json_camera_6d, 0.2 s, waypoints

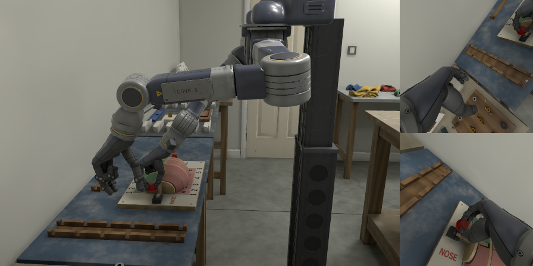R -159 171 1204, 1 96 27, -100 -2 10, 13, tips 16 32 124, 24 61 125, 7 60 125, -9 41 57, -21 41 52. L -174 125 846, 24 96 16, 87 -14 -47, 66, tips 15 -6 124, 24 -87 126, 6 -88 125, -10 -40 66, -21 -39 60. Base. Camera 553, -1 -96 -27
{"right": {"position": [-0.159, 0.171, 1.204], "rotation": [-0.099, 0.271, -0.958, -0.995, -0.017, 0.098], "gripper": 0.013, "thumb": [0.016, 0.032, 0.124], "index": [0.024, 0.061, 0.125], "middle": [0.007, 0.060, 0.125], "ring": [-0.009, 0.041, 0.057], "little": [-0.021, 0.041, 0.052]}, "left": {"position": [-0.174, 0.125, 0.846], "rotation": [0.424, -0.257, 0.868, 0.872, -0.142, -0.468], "gripper": 0.066, "thumb": [0.015, -0.006, 0.124], "index": [0.024, -0.087, 0.126], "middle": [0.006, -0.088, 0.125], "ring": [-0.010, -0.040, 0.066], "little": [-0.021, -0.039, 0.060]}, "base": [0.000, 0.000, 0.000]}

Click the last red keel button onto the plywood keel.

{"right": {"position": [-0.142, 0.178, 1.199], "rotation": [-0.140, 0.271, -0.952, -0.990, -0.024, 0.139], "gripper": 0.000, "thumb": [0.018, 0.058, 0.113], "index": [0.021, 0.048, 0.120], "middle": [0.005, 0.046, 0.119], "ring": [-0.009, 0.041, 0.057], "little": [-0.021, 0.041, 0.052]}, "left": {"position": [-0.174, 0.125, 0.847], "rotation": [0.436, -0.247, 0.865, 0.868, -0.139, -0.477], "gripper": 0.066, "thumb": [0.015, -0.006, 0.124], "index": [0.024, -0.087, 0.126], "middle": [0.006, -0.087, 0.125], "ring": [-0.010, -0.040, 0.066], "little": [-0.021, -0.039, 0.059]}, "base": [0.000, 0.000, 0.000]}
